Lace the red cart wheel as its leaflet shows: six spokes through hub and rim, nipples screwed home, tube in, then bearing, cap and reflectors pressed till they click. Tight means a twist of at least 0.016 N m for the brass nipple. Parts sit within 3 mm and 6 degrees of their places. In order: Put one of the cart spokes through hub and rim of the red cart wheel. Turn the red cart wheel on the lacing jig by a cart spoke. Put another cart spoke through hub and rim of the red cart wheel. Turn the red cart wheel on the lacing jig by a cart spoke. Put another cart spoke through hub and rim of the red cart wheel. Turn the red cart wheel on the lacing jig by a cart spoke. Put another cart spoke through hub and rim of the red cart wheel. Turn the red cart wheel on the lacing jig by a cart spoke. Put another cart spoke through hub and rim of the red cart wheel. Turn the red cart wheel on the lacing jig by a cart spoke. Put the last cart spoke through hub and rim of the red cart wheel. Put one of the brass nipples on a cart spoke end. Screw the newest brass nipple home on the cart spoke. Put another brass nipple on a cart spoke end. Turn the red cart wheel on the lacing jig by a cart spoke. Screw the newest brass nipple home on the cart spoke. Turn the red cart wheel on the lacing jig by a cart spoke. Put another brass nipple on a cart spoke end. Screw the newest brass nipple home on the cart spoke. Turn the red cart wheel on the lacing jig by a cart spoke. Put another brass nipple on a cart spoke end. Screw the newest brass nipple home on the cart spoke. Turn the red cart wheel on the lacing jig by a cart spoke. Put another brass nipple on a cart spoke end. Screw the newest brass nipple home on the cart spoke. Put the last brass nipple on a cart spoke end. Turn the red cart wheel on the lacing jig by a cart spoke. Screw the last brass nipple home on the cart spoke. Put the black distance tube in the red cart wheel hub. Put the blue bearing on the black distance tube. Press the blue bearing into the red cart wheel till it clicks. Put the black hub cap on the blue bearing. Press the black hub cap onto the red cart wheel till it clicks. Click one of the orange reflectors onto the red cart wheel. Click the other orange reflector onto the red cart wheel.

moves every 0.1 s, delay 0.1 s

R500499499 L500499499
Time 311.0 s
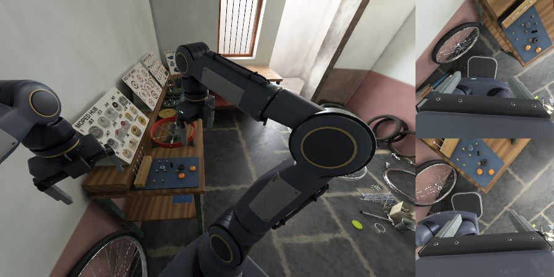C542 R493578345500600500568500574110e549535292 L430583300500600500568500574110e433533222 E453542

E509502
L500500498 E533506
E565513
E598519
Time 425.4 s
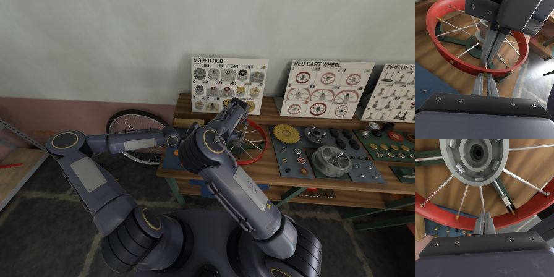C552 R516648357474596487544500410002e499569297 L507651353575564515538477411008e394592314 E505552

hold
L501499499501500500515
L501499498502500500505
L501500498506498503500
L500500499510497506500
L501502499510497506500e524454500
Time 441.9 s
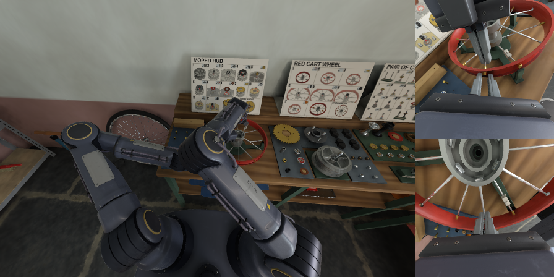C552 R515649357474596487544500410002e499569297 L507651353555563555549529418013e402588320 E505552

L502503499485504493500
L502505498485504493500
L502505495485505493500
L502500495486504493500e512465492
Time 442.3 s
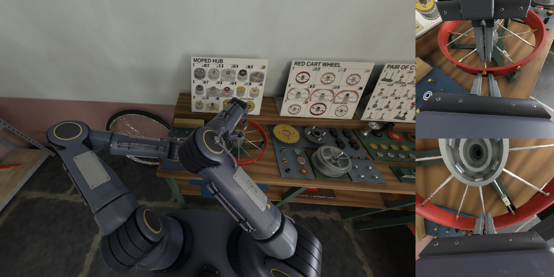C552 R516649357474596487544500410002e499569297 L507653352564567538545508411013e401580315 E505552

L502488496e516460490
L500482499
L501485502500501499500
L499498504
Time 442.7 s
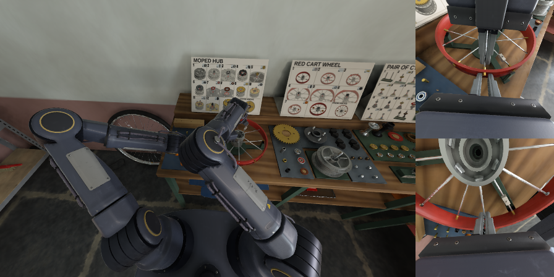C552 R515649357474596487544500410002e499569298 L507648353567566533544500410013e408564311 E505552

L499511504
L500517500
L502513496
L504500493
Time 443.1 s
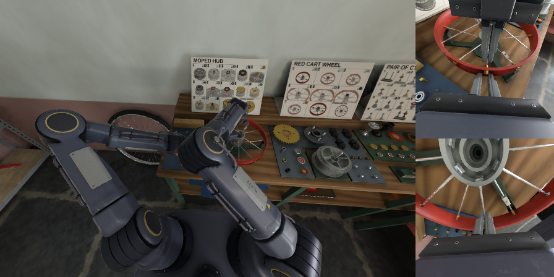C552 R516649357474596487544500410002e499569297 L507653353567566532544499410013e404573314 E505552

L502488494
L500482498
L500485502
L499496504
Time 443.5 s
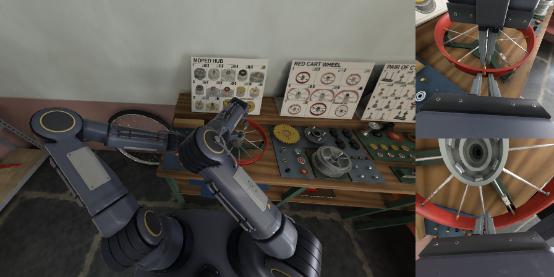C552 R515649357474596487544500410002e499569297 L507649352567567533544500410013e408564311 E505552

L499511504
L501515501
L501507498
L502495496
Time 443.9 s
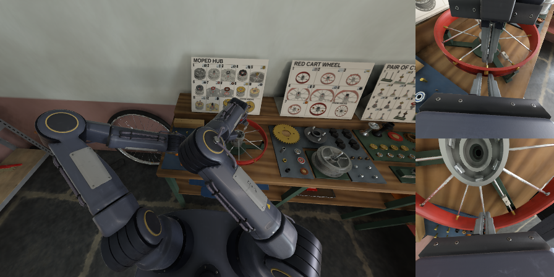C552 R516649357474596487544500410002e499569297 L507652353567566532544499410013e405571313 E505552

L501494496501500500500
hold
hold
hold
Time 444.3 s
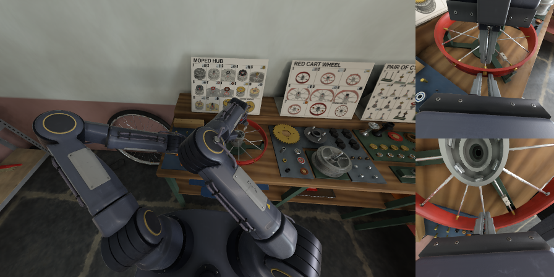C552 R515649357474596487544500410002e499569297 L507651353567566533544500410013e404571313 E505552

hold
L501499499500500500497
L501499499500500500506
hold
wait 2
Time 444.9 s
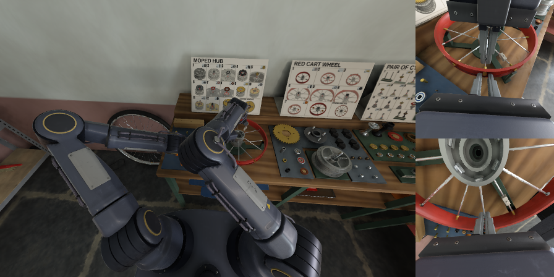C552 R515649357474596487544500410002e499569297 L507651353567566533544500410009e405570313 E505552

L500499498500500500497
hold
hold
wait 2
L501500498501500501500
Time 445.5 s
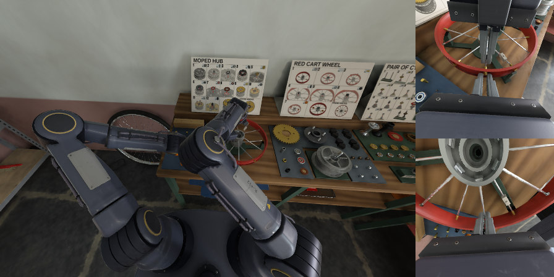C552 R515649357473595487544500410002e499569297 L507651353567566533544500410008e405570313 E505552

L500501498507499504500
L500501498513497507500
L500500499517495508500
L500500499517495508500
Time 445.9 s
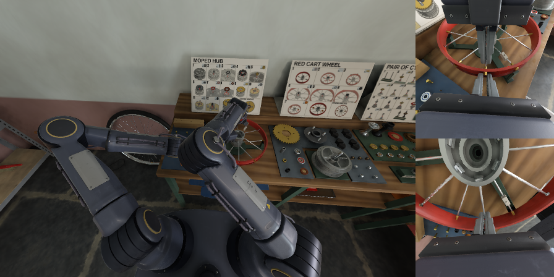C552 R515649357474596487545500410002e499569297 L507651353560565547547519414009e400583316 E505552

L500500500518495508500
L500499500516496508500
L501499500510498505500
hold
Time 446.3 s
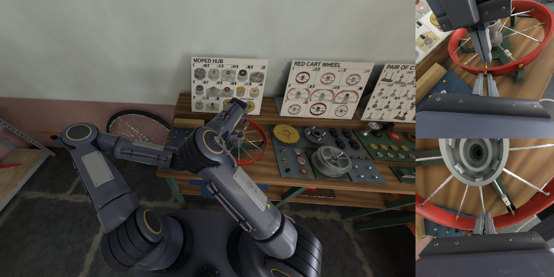C552 R516649357474596487544500410002e499569298 L506650353550559564549541423003e403591322 E505552

L503502501501500501497
hold
hold
L503502501499500500506
